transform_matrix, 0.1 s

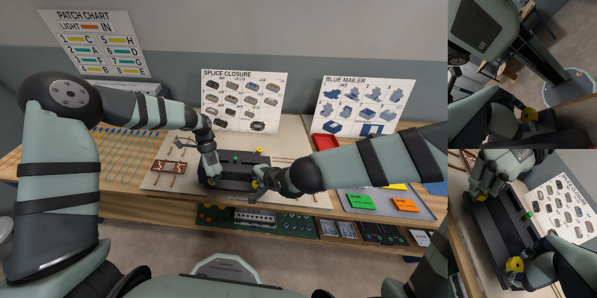R 398 -80 104, -1 1 -100, 95 32 0, 12, tips 13 22 104, 13 58 106, 6 37 53, -9 36 47. L 399 80 103, 1 -1 -100, 88 48 0, 12, tips 14 -23 104, 13 -58 106, 6 -38 53, -8 -36 47. Base. Head 6 49. Camera 132 8 584, 65 7 -75, 10 -99 0
right matrix: -0.316 0.949 -0.006 0.398 0.949 0.316 0.006 -0.080 0.008 -0.003 -1.000 0.104; gripper: 0.012; thumb: 0.013 0.022 0.104; index: 0.013 0.058 0.106; middle: 0.006 0.037 0.053; ring: -0.009 0.036 0.047
left matrix: -0.482 0.876 0.006 0.399 0.876 0.482 -0.013 0.080 -0.014 -0.001 -1.000 0.103; gripper: 0.012; thumb: 0.014 -0.023 0.104; index: 0.013 -0.058 0.106; middle: 0.006 -0.038 0.053; ring: -0.008 -0.036 0.047
base: 0.000 0.000 0.000
head: 0.103 0.851

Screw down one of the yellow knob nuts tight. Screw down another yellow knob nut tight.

right matrix: 0.001 1.000 -0.001 0.397 1.000 -0.001 -0.002 -0.080 -0.002 -0.001 -1.000 0.104; gripper: 0.000; thumb: 0.016 0.035 0.101; index: 0.015 0.042 0.101; ring: -0.009 0.037 0.047
left matrix: -0.173 0.985 0.006 0.398 0.985 0.173 -0.005 0.079 -0.006 0.005 -1.000 0.101; gripper: 0.000; thumb: 0.012 -0.036 0.100; index: 0.015 -0.042 0.101; ring: -0.008 -0.035 0.048
